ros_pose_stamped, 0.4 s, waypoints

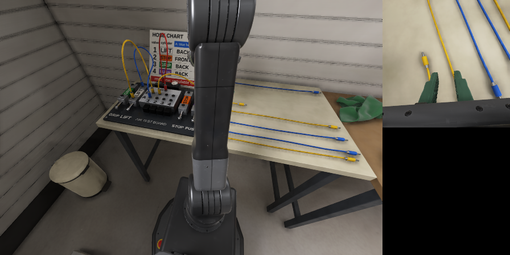R 522 -35 103, -6 -53 -84, -96 25 -8, 26. Base. Head 13 48. Camera -92 18 506, 65 15 -74, 23 -97 0
pose: {position: {x: 0.5217, y: -0.0352, z: 0.1033}, orientation: {x: 0.579, y: -0.766, z: 0.200, w: 0.194}}
gripper: {position: 0.0264}
base: {forward: 0.0000, left: 0.0000, turn_left: 0.000}
head: {pan: 0.228, tilt: 0.839}

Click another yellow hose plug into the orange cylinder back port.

pose: {position: {x: 0.5685, y: -0.0577, z: 0.0770}, orientation: {x: 0.626, y: -0.675, z: 0.274, w: 0.279}}
base: {forward: -0.0002, left: -0.0001, turn_left: 0.000}
